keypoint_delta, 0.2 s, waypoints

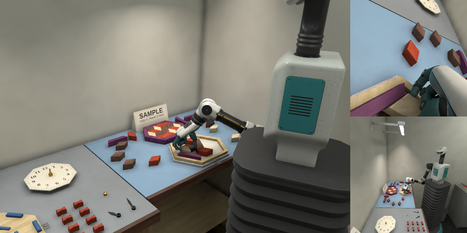R 59 693 1227, 2 100 1, -98 2 -20, 19, tips 17 23 107, 17 69 108, 7 45 63, -10 43 56, -22 41 51. Base. Camera 730, 1 39 92, 100 -2 0

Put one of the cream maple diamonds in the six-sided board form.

R500505500485500497516499503t500506498i501493498m500500501r500500500l501500501 B500500500
